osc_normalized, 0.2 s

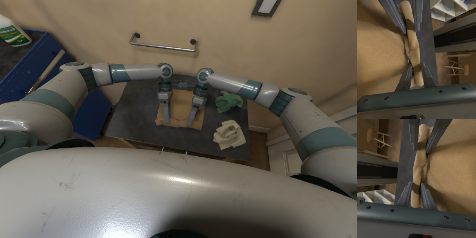R 408 -7 794, -60 16 -78, 79 -2 -61, 28. L 408 115 793, -61 -13 -78, -79 1 61, 28. Base. Camera 116 10 1470, 41 6 -91, 15 -99 0

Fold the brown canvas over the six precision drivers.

[-0.002, -0.001, 0.003, 0.005, 0.163, 0.000, 0.56, -0.002, -0.001, 0.009, 0.002, 0.165, 0.000, 0.56, 0.000, 0.000, 0.000]
